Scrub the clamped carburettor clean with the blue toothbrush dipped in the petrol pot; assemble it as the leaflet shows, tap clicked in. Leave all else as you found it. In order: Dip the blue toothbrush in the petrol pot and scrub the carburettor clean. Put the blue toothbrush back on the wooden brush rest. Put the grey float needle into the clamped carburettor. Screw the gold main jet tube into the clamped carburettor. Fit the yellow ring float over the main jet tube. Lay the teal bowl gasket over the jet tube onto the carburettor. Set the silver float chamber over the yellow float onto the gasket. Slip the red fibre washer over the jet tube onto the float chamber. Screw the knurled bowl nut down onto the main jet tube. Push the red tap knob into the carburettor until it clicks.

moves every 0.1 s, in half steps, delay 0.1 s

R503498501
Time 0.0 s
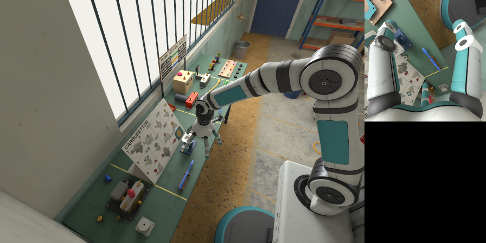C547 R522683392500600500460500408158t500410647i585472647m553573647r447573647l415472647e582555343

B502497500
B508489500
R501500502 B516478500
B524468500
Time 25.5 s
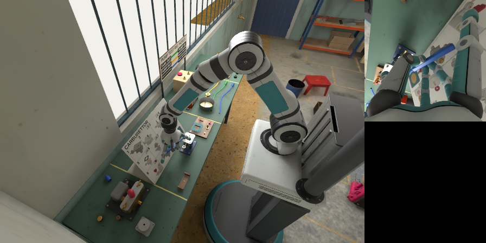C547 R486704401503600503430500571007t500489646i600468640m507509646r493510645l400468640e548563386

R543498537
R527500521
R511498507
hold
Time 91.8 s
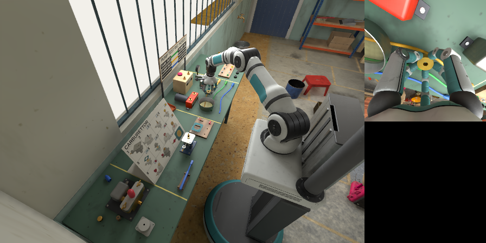C547 R546716538499600501575500566033t500478646i522493646m514521646r484521646l477492646e575601452

R471458410
R467470403
R468474400
R468474400
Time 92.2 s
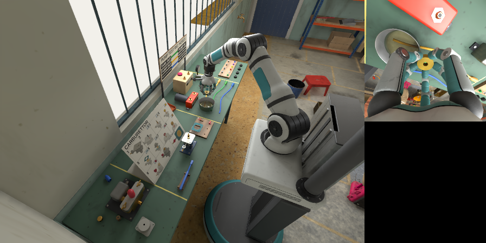C547 R539708519500600501575500566033t500478646i522493646m514521646r484521646l477492646e572583441

R469474402m494489495l511505495
R469474402
R468476400
R468476400
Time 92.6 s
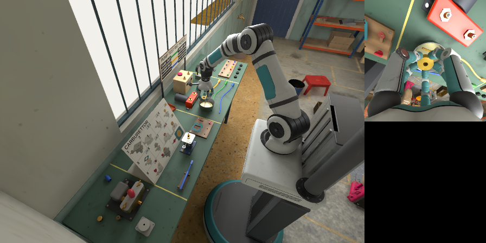C547 R532702497500600501575500566033t500478646i522493646m514520646r485521646l477493646e570571429

R469476402
R469474402
R469474402
R469476402
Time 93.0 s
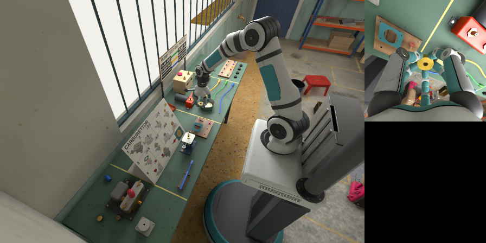C547 R525697476500600501575500566033t500478646i522493646m514520646r485521646l477493646e569562416

R469476402
R470476404
R470476404
R469476402
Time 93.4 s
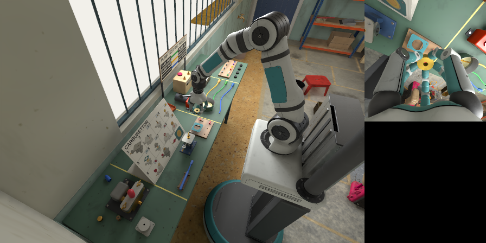C547 R518692454500600501575499566033t500478646i522493646m514520646r485521646l477493646e570556403

R469476402
R470476404
R470478404
R470488408
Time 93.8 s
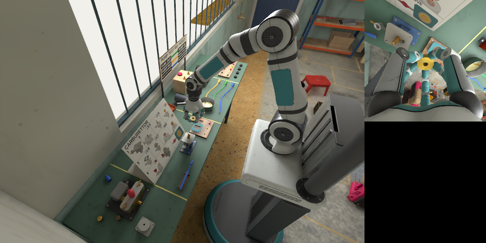C547 R510687433500600501575499566033t500478646i522493646m514520646r485521646l477493646e571552392

R473500416
R483518445
R494528475
R501520495
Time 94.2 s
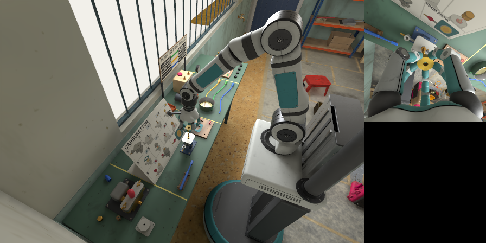C547 R505689417500600501575499566033t500478646i522493646m514520646r485521646l477493646e568552389

hold
hold
R503498501
hold
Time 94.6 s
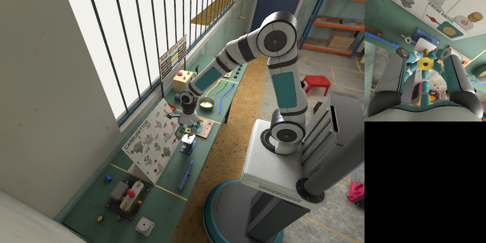C547 R505691417500600501575500566033t500478646i522493646m514520646r485521646l477493646e568552389

R502500503
hold
hold
hold
